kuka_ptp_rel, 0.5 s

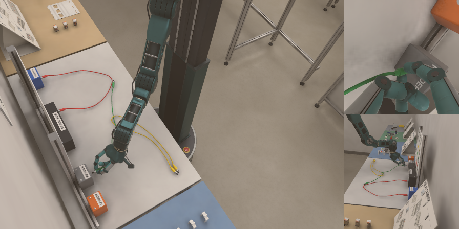R joints -30 25 64 -5 -83 39, 580 202 905, 74 -11 -66, 66 -10 75, 20, tips 0 29 106, 11 6 154, -11 6 154. Torso joints 811. Base. Camera 801 755 2256, -42 -35 -84, -75 65 10

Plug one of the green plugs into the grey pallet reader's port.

PTP_REL {A1 0.65, A2 1.51, A3 -2.82, A4 0.49, A5 1.23, A6 -0.04}
GRIP(5.2)
